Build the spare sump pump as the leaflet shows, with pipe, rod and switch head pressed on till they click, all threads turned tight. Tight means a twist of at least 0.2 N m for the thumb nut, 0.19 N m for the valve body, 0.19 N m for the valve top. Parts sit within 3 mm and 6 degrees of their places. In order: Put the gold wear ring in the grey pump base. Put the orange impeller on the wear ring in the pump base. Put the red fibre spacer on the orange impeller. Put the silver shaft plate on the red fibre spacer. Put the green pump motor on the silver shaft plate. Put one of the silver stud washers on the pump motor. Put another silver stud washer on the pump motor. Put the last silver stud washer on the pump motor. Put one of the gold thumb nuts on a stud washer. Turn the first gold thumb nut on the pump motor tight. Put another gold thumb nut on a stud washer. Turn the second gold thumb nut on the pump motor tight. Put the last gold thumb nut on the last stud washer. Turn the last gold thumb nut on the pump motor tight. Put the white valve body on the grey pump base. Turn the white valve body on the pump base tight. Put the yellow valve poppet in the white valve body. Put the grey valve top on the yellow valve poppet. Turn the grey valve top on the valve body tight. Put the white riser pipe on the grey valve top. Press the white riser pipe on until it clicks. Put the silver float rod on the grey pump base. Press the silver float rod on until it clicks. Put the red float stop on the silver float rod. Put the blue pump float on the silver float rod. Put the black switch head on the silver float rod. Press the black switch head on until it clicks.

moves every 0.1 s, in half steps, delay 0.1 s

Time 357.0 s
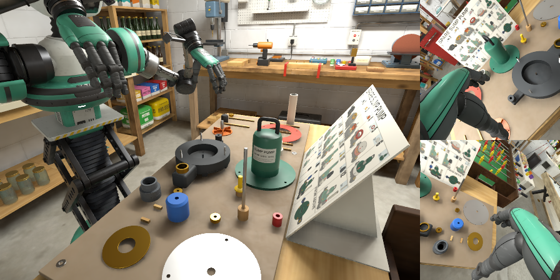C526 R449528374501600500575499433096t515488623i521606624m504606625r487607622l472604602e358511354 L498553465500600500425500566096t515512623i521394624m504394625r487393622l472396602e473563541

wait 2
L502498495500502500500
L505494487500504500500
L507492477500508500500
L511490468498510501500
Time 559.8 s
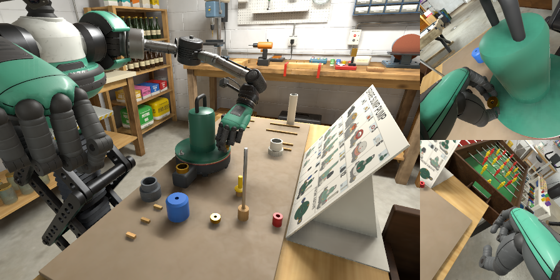C526 R465534302501600501594499465014t518526607i517568608m507543574r490541566l478539560e362514312 L513587417483598501554509584016t515472624i524440625m506441625r490460564l479461558e484524495

L498498500500512500500i497513495m499512494r500500497l501499497
L498498500500532500500r500500497l501500497
L498498498500548500500l500500498
L498498498500554500500r500500497l500500498e500498419
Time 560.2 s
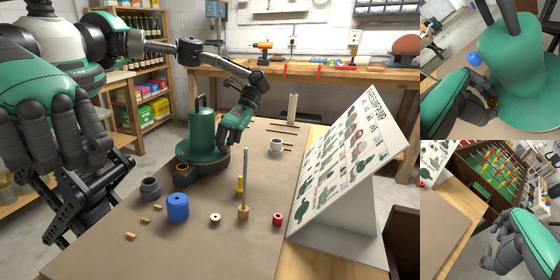C526 R465534302501600501594499465014t518526607i517568608m507543574r490541566l478539560e362514312 L513587417483599504570509571015t517471624i524440625m505441625r490460561l479461554e484525487

L498498498502554500500
L498500500502554500500t498472490i498515495m500511495r500499497l500499498
L496498503502542500500t496469488i497517494m500511495
L496498503502522500500t495467486i497518492m500512494r500499498
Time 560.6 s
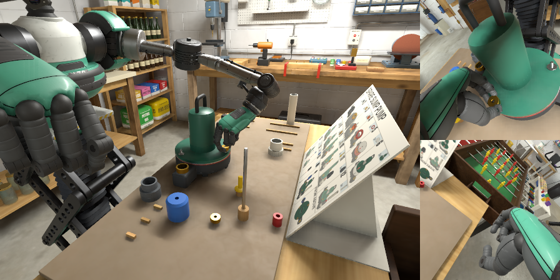C526 R465534301501600501594499465014t518526607i517568608m507543574r490541566l478539560e362513312 L512587416486598510591509541013t521470624i524441626m505444624r490459558l479460552e483525471

Lt494467486i497518493r500499498l500499499
L499498504500500500500m500511495
Lt493467486i497517493r499499499l500499499
Lt496483495i497508497m500506498
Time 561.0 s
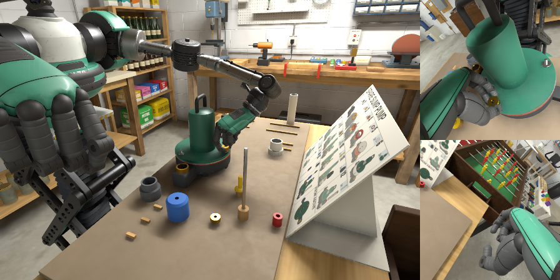C526 R466534302501600501594499465014t518526607i517568608m507543574r490541566l478539560e362513312 L512587416486598511592509538013t520470624i525441625m505443624r490458556l478459551e482525469

Lt501500500i499500500m500501500r500500501l500501501
Lt501501500i499499500m500500499l500501501
Lt501501500i500498500m501499499
Lt500501499i500498499m501498499
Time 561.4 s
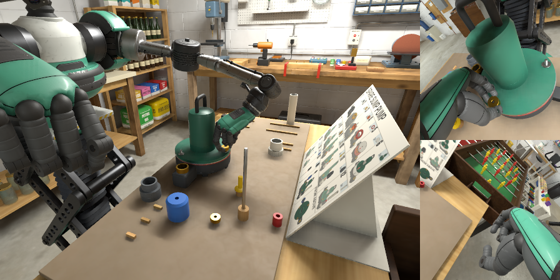C526 R465534302501600501594499465014t518526607i517568608m507543574r490541566l478539560e362513312 L512587416486598511592509538017t521473625i524439626m504442624r490458557l478459552e482525469

Lt500502500i500497500m500497500
Lt497504500i500494500m500492501r500501502l501501502
Lt496503500m501491501r500503503l501501504
Lt495500500r500501506l501501503
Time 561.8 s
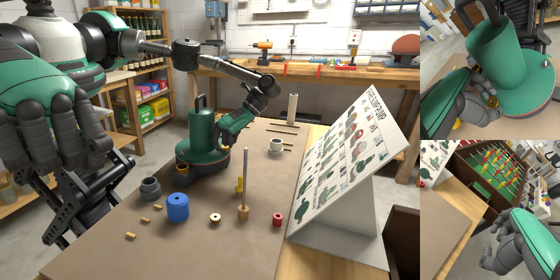C526 R465534302501600501594499465014t518526607i517568608m507543574r490541566l478539560e362513312 L512587417486598511592509538027t519476625i524434625m505435625r490460559l478460554e482525470

Lt497498500m501498500
L500500500500482500500r500500503l500500503
L502500500500450500500t499498500r500500502
L503500504498426500500r500500502l500500503e515494613
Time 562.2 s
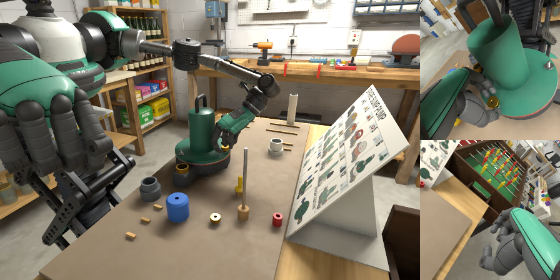C526 R465534301501600501594499465014t518526607i517568608m507543574r490541566l478539560e362513312 L512587417485598509584508553027t516474625i524433626m506432625r490460564l478461557e484525477

L501498504498418500500
L498496502498436500500t499494500i499506500m500504500r500500502l500500502
L498496500498468500500
Lt500499500i500506500m500504501
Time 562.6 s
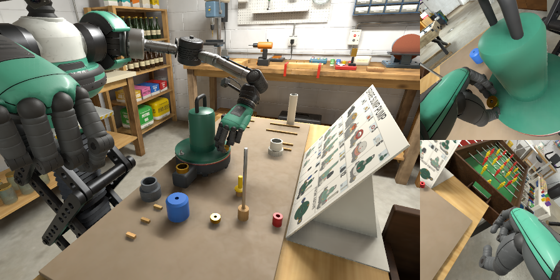C526 R465533302501600501594499465014t518526607i517568608m507543574r490541566l478539560e362514312 L513587417483598501554508584021t514472625i524437626m506435625r490460566l478461560e484524495

Li500506499m500504500
Li500506500m500505500
Li500501500m500506500
Lm500505500
